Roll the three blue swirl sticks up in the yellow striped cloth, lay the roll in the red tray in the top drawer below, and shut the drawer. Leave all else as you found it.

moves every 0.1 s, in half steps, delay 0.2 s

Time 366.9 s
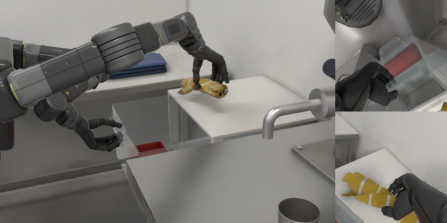C524 R527609553498600503587500549033t517515625i521565625m503562627r487560622l472590609e469557469 L456639530594510533510401503014t515474624i521443626m504445625r487440621l473439609e434602584

R515496506 B491500500
R511494505 B492500500
R509496506 B493500500
R507498504 B495500500
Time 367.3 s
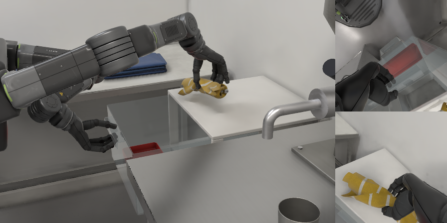C524 R527609553498600503587500549033t517515625i521565625m503562627r487560622l472590609e465559471 L452639529594510533510401503014t515474624i521443626m504445625r487440621l473439609e430602582

R507496504 B496500500
R505498503 B496500500
R501498502
R498496500 B498500500
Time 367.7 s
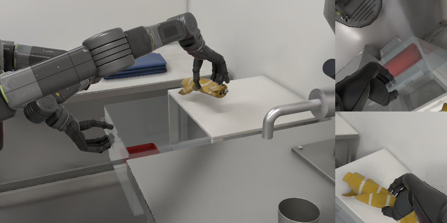C524 R527610553498600503587500549033t517515625i521565625m503562627r487560622l472590609e464560472 L450639528594510533510401503014t515474624i521443626m504445625r487440621l473439609e428602582

R500496500
hold
hold
L498498500500500500500
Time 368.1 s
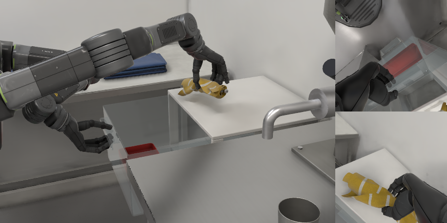C524 R527610553498600504587500549033t517515625i521565625m503562627r487560622l472590609e463560473 L450639528594510533510401503014t515474624i521443626m504445625r487440621l473439609e428602582

hold
hold
hold
hold
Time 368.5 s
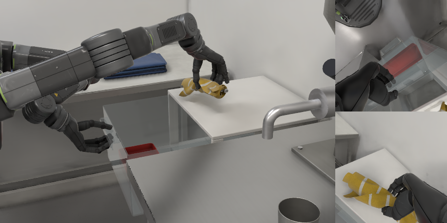C524 R527610553498600504587500549033t517515625i521565625m503562627r487560622l472590609e463560473 L450639528594510533509400503014t515474624i521443626m504445625r488440621l473439609e428602582

hold
hold
hold
hold
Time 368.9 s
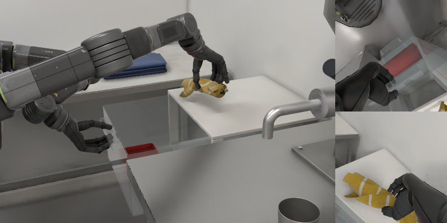C524 R527610553499600504587500549033t517515625i521565625m503562627r487560622l472590609e463560473 L450639528594510533509400503014t515474624i521443626m504445625r488440621l473439609e428602582

hold
hold
hold
hold
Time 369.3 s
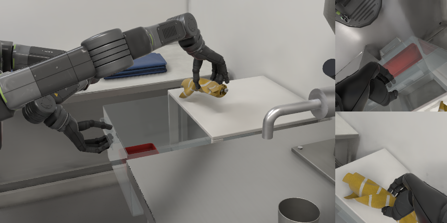C524 R527610553499600503587500549033t517515625i521565625m503562627r487560622l472590609e463560473 L450639528594510533509400503014t515474624i521443626m504445625r488440621l473439609e428602582

hold
Lt501489497
hold
hold
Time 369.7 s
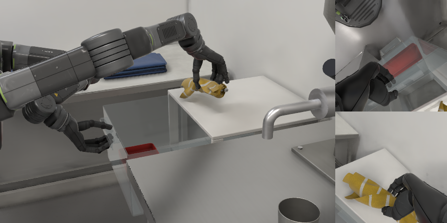C524 R527610553499600504587500549033t517515625i521565625m503562627r487560622l472590609e463560473 L450639528594510533509400503014t515474624i521443626m504445625r488440621l473439609e428602582

hold
hold
hold
hold
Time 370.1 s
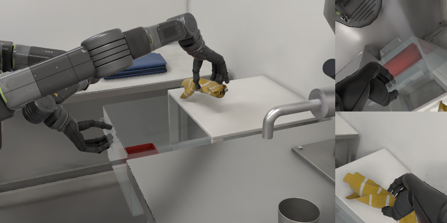C524 R527610553499600504587500549034t517514625i521565625m503562627r487560622l472590609e463560473 L450639528594510533509400503014t515474624i521443626m504446625r488440621l473439609e428602582

hold
hold
hold
hold
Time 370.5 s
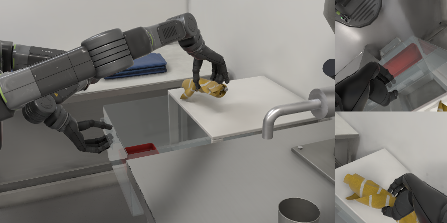C524 R527610553499600504587500549033t517515625i521565625m503562627r487560622l472590609e463560473 L450639528594510533509400503014t515474624i521443626m504446625r488440621l473439609e428602582

hold
hold
hold
hold
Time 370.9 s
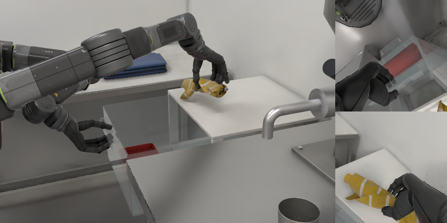C524 R527610553499600504587500549033t517515625i521565625m503562627r487560622l472590609e463560473 L450639528594510533509400503014t515474624i521443626m504446625r488440621l473439609e428602582

hold
hold
hold
hold
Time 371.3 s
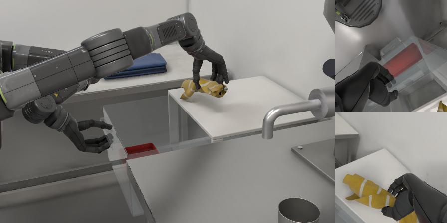C524 R527610553499600504587500549033t517515625i521565625m503562627r487560622l472590609e463560473 L450639528594510533509400503014t515474624i521443626m504446625r488440621l473439609e428602582

hold
hold
hold
hold
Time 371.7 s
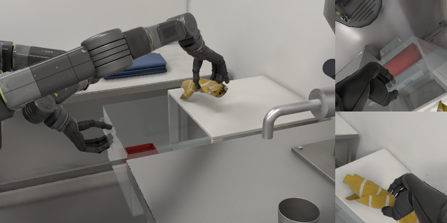C524 R527610553499600504587500549033t517514625i521565625m503562627r487560622l472590609e463560473 L450639528594510533509400503014t515474624i521443626m504446625r488440621l473439609e428602582

hold
hold
hold
hold
hold
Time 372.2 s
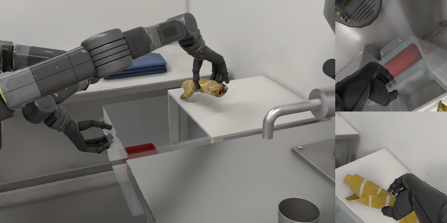C524 R527610553499600504587500549033t517514625i521565625m503562627r487559622l472590609e463560473 L450639528594510533509400503014t515474624i521443626m504446625r488440621l473439609e428602582

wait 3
R477496492
R454496485501502502500
R432496475503504503500
R420496472505504503500
R414496471505504505500
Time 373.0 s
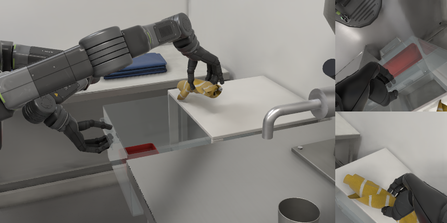C524 R519610550498600505588500548033t517514625i521565625m503562627r487560622l472590609e463557465 L450639528594510533509400503014t515474624i521443626m504446625r488440621l473439609e428602582

R414496471505504505500
R414496471503504505500
R416498471503504505500e484476457
R424508475502502507500
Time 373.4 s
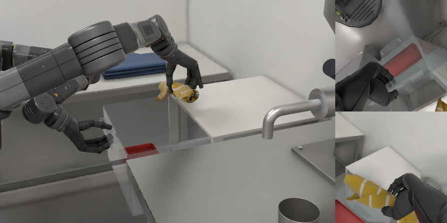C524 R502609544495600509589500545033t517514625i521565625m503562627r487559622l472590609e460552453 L450639528594510533509400503014t515474624i521443626m504446625r488440621l473439609e428602582

R435520478502502507500
R450536484501502506500 L498498501
R465550490499502506500
R479566495498500508500
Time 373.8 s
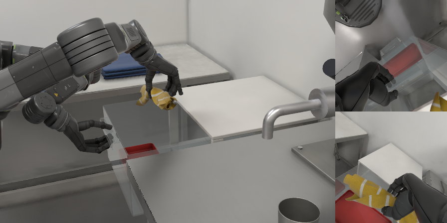C524 R489613539492599511590503544033t517515625i521565625m503562627r487560622l472590609e458550446 L450639528594510533509400503014t515474624i521443626m504446625r488440621l473439609e428602582

R490576498498498508500
R496582499498498508500e517534516
R498586501497500505500
R499586504497500505500
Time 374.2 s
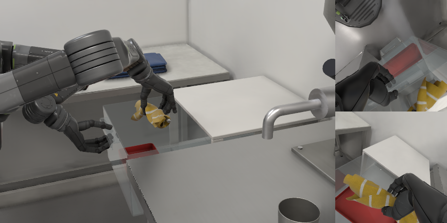C524 R486629538487599509589508544033t517515625i521565625m503562627r487560622l472590609e461556447 L450639528594510533509400503014t515474624i521443626m504446625r488440621l473439609e428602582

R500586502498498508500
R500584500498500508500
R498582500498500510500
R498580501495498511500
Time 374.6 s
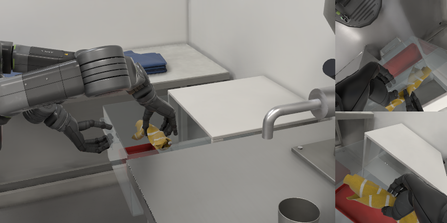C524 R486647539481598507589514544033t517515625i521565625m503562627r487560622l472590609e465566451 L450639528594510533509400503014t515474624i521443626m504446625r488440621l473439609e428602582

R496576501494498515500e510542527
R486564497494498515500
R475550494495500511500
R467544490496500509500
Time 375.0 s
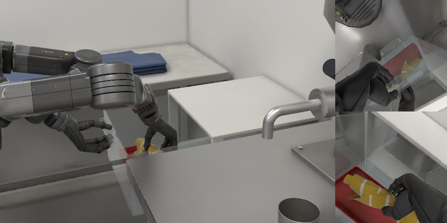C524 R485663538471596503586524545033t517515625i521565625m503562627r487560622l472590609e467575456 L450639528594510533509400503014t515474624i521443626m504446625r488440621l473439609e428602582

R467540490498498510500
R471536491498498510500
R479532493499500506500
R486526497
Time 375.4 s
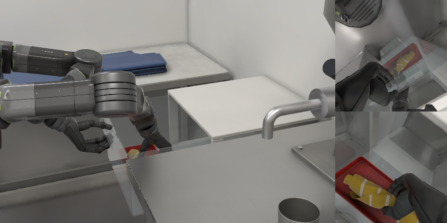C524 R479672536465594501584531545033t517515625i521565625m503562627r487560622l472590609e468580456 L450639528594510533509400503014t515474624i521443626m504446625r488440621l473439609e428602582

R490522500
R494512501
Rr500498499
hold
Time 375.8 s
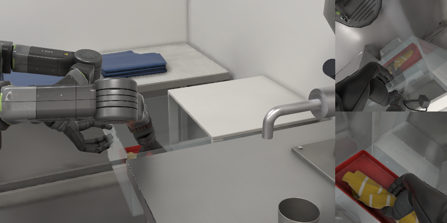C524 R477677536464593501584532544033t517515625i521564625m503562627r487560622l472590609e468583457 L450639528594510533509400503014t515474624i521443626m504446625r488440621l473439609e428602582

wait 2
R498500500t499514498i500497499m501495498r500501500
Rt499506499i500506500m500506499r500509501
R498498500t498497500i500517501m500514500r500522500l500499500
R498492501t499493500i500518500m500517499r500518500l500499500
R498488501t499491500i500514500m501515499
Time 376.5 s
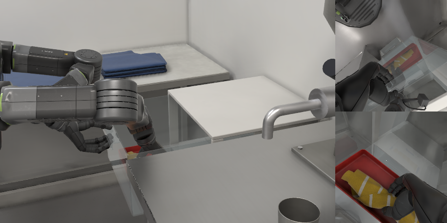C524 R477677535464593501584532544038t516516624i521572625m504568626r487569622l472590609e468583457 L450639528594510533509400503014t515474624i521443626m504446625r488440621l473439609e428602582

R498486501t500495500m501514499r501509500l500499500
R498480500i500502500m500510499r500508499
R500470502m500504500r500505500
R501460502498500500500m500499500r500501500
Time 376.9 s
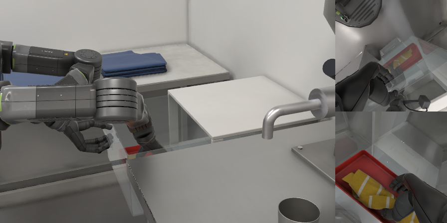C524 R477676535464593501584532544062t515508624i521585625m504585625r488583622l472588609e468581456 L450639528594510533509400503014t515474624i521443626m504446625r488440621l473439609e428602582

R503450503497500495500e497466503
R503430503496502491500e494446501
R503412505494504484500
R503410505494504484500
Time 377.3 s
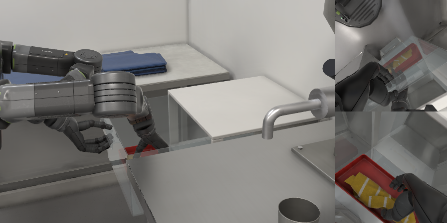C524 R478665536467594499585530543062t515508624i521585625m504586625r488586622l472588609e467574456 L450639528594510533509400503014t515474624i521443626m504446625r488440621l473439609e428602582

R503418505494504484500
R501432504495502488500
R501446504494502490500
R500468502
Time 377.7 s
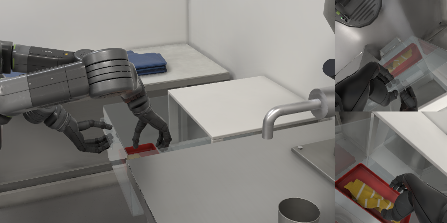C524 R479650536477597497589523540062t515508624i521585625m504586625r488586622l472588609e465563456 L450639528594510533509400503014t515474624i521443626m504446625r488440621l473439609e428602582

R500488502499500498500
hold
R498498501
hold
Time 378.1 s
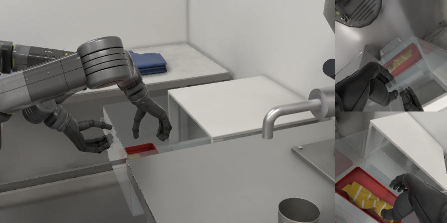C524 R480645536480598495590521539062t515508624i521585625m504586625r488586622l472588609e464561456 L450639528594510533509400503014t515474624i521443626m504446625r488440621l473439609e428602582

R498482501500502498500
R498454500501504494500
R496422499500506490500
R494398499499506487500e476442490
R496392491501508486500e470438480 L503498503e497506505
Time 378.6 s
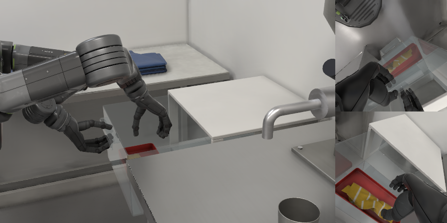C524 R480637536483599496591517537062t515508624i521585625m504586625r488586622l472588609e462556455 L450639528594510533509400503014t515474624i521443626m504446625r488440621l473439609e428602582

R502400474501506488500e470448464 L517498506e495508513
R508416449500504492500 L536498513t500489498i499508498m500502499
R514432425 L555498520
R518446408 L570498525
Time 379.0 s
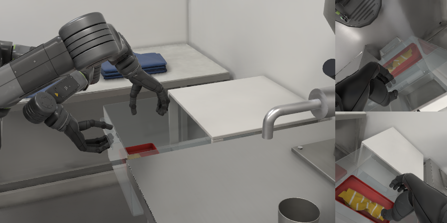C524 R480618533491600497594509533062t515508624i521585625m504586625r488586622l472588609e456545447 L451639528594510533509400503014t515473624i521443626m504446625r488441621l473439609e427603584

R520450400 L581498530
R518454399e460510404 L587498532
R517456403e457512413 L589498532
R516462417 L589498532
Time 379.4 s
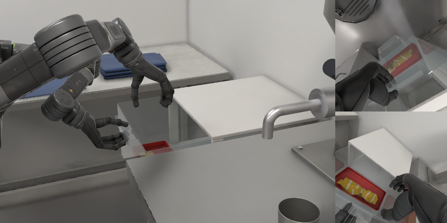C524 R485606511492600498594508533062t515508624i521585625m504586625r488586622l472588609e449546427 L468639534594510533509400503014t515474624i520443626m504447625r488441621l473439609e426599591

R512468433 L589498532e491502520
R508478457 L587498532498502501500
R503488480 L585498531
R499496498 L581498530
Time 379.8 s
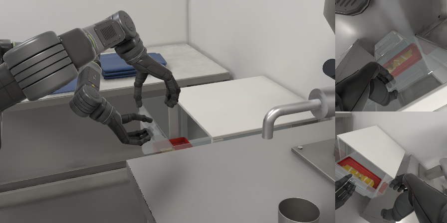C524 R488600497492600498594508533062t515508624i521585625m504586625r488586622l472588609e443549414 L484639540594510533509400503014t515474624i520443626m504447625r488441621l473439609e425599594

L571498528
L556498522
L537498515
L524498510
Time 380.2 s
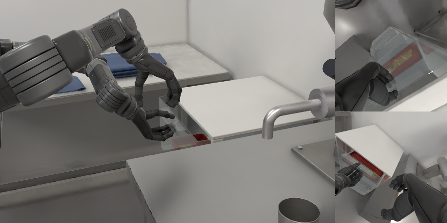C524 R488600496492600497594509533062t515508624i521585625m504586625r488586622l472588609e443550414 L500639545594510533510401503014t515474624i520443626m504447625r488441621l473439609e425598594

L520498509
L517498508
hold
hold
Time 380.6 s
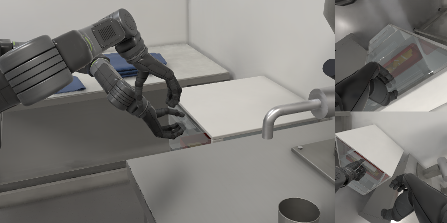C524 R488600496492600497594509533062t515508624i521585625m504586625r488586622l472588609e443550414 L506639547594510533510401503014t514474624i520443626m504447625r488441621l473439609e425597593

hold
L501500502500500500500t501491498i500507498m501500500r500500501
L503500503t500497499i500502499m501500500r500500501
L503502503t500501500i500499500m500499500r500499500l500499500
L503502503t500501500i500498500m499499500l500498500
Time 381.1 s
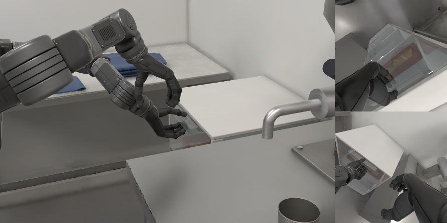C524 R488600496492600497594509533062t515508624i521585625m504586625r488586622l472588609e443550414 L507639547594510532509400503014t515474624i520443626m504446625r488440622l473439609e425598593

L501504502t500502500i500498500m499498500r500497499l500497500
L501506502t499503500i500497500m500497500r500497500l500497500
L500506502t499505500i500493500m500492500r500494500l500494500
L498504501t499510501i500485500m500488500r500490500l500490500
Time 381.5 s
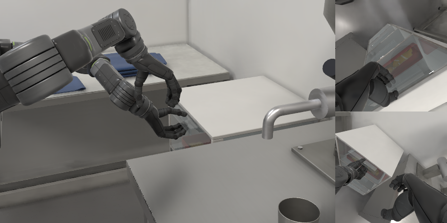C524 R488600496492600497594509533062t515508624i521585625m504586625r488586622l472588609e443550414 L507639547594510532509400503018t515477624i520441626m504445625r488439621l473436609e425598593

L486500499t499516500i500484499m500485500r500487500l500486500
L473496493t500520499i500484499m500483500r500488500l500488500
L452494486t500510500m500486501r500489500
L437492480t500499500m500491500l500495500
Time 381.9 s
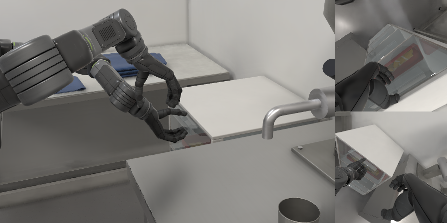C524 R488600496492600497594509533062t515508624i521585625m504586625r488586622l472588609e443550414 L505640547594510533510401503047t515490624i520425626m504430625r487426621l473423609e425598594

L424492475t500493501r500497500
L420492474t500493500
L429494479t500495500
L443496482
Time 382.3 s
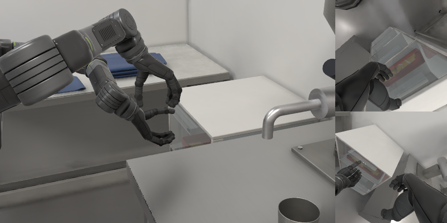C524 R488600496492600497594509533062t515508624i521585625m504586625r488586622l472588609e443550414 L492639542594510532510401504059t515492624i520418625m504418625r487418621l473416609e424599595

L467496490
L486498497
hold
L498498501
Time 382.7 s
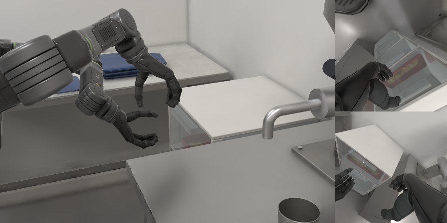C524 R488600496492600497594509533062t515508624i521585625m504586625r488586622l472588609e443550414 L483639539594510532510401503056t515489624i520418625m504418625r487418621l473416609e424600595

hold
hold
hold
hold
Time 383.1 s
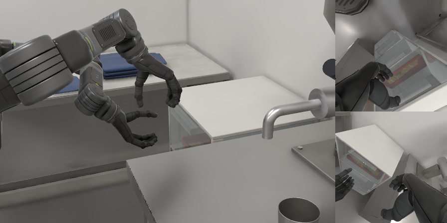C524 R488600496492600497594509533062t515508624i521585625m504586625r488586622l472588609e443550414 L483639539594510533510401504056t515489624i520418625m504418625r487418621l473416609e424600595

hold
hold
hold
hold
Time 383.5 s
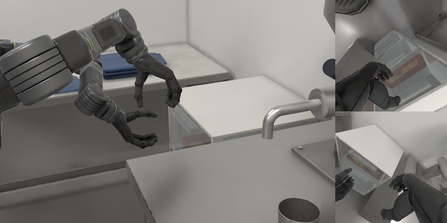C524 R488600496492600497594509533062t515508624i521585625m504586625r488586622l472588609e443550414 L483639539594510533510401503056t515489624i520418625m504418625r487418621l473416609e424600595

done
